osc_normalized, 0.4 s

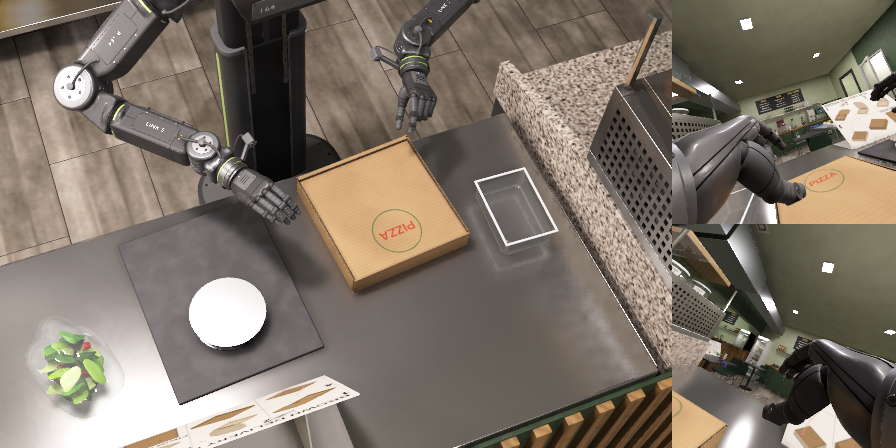R 532 -196 187, 65 49 -58, 64 5 77, 44, tips 13 11 105, 18 68 106, 4 68 105, -10 68 103, -23 69 92. L 430 106 166, 58 -52 -62, -74 -1 -68, 32, tips 12 -9 104, 13 -70 105, 6 -37 62, -8 -34 55, -18 -33 50. Base. Camera 1448 -565 1736, -47 24 -85, 43 90 2

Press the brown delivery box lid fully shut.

[0.004, -0.002, -0.002, 0.000, 0.000, 0.000, -0.09, 0.000, 0.000, 0.000, 0.000, 0.000, 0.000, 0.000, 0.000, 0.000, 0.000, 0.000, 0.000, 0.000, 0.000, 0.000, 0.005, 0.001, -0.002, 0.000, 0.000, 0.000, 0.19, 0.000, 0.000, 0.000, 0.000, 0.000, 0.000, 0.000, 0.000, 0.000, 0.000, 0.000, 0.000, 0.000, 0.000, 0.000, 0.000, 0.000, 0.000]
